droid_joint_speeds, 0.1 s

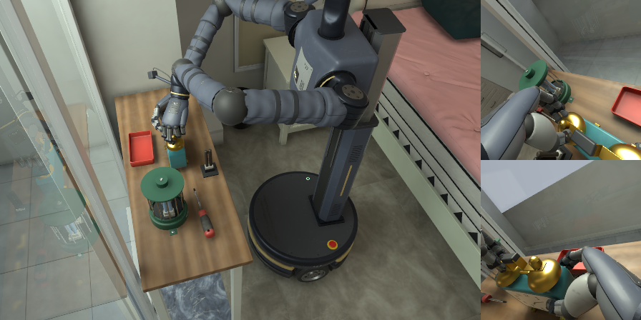R joints 82 47 -115 96 61 9 91, 566 -68 88, -9 88 -46, 99 10 0, 52, tips 15 13 124, 24 80 126, 7 80 125, -10 43 56, -22 42 51. L joints 103 6 -110 85 81 -101 138, 556 50 155, 0 0 -100, -45 -89 0, 20, tips 15 -29 124, 24 -64 125, 6 -64 126, -10 -40 63, -21 -39 56. Torso joints 667. Base. Camera 517 990 1124, -13 -63 -77, -98 18 1

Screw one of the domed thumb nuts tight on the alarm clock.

[-0.01, 0.00, 0.02, 0.01, 0.00, -0.01, -0.01, 0.61, 0.000, 0.000, 0.000, 0.000, 0.000, 0.000, 0.000, 0.000, 0.000, 0.000, 0.000, 0.000, 0.000, 0.000, 0.000, 0.01, 0.06, 0.04, 0.05, 0.01, 0.03, 0.05, 0.81, 0.002, -0.018, 0.000, 0.000, 0.000, 0.000, 0.000, 0.018, 0.000, 0.000, 0.000, 0.017, -0.002, 0.004, 0.016, 0.000, 0.000, 0.000, 0.00]
